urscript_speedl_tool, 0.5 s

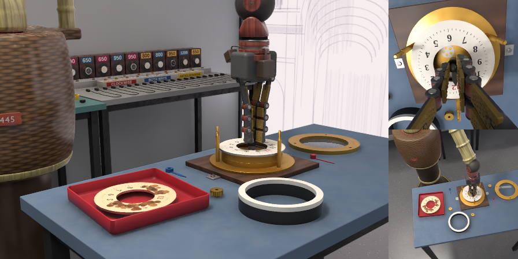R 125 258 1037, 0 100 0, 82 0 58, 11. Camera 334, 0 23 97, 100 1 0

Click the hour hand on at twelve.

speedl(in_tool([0.001, -0.001, -0.009, 0.00, 0.00, 0.00]), a=5)
rq_move(202)
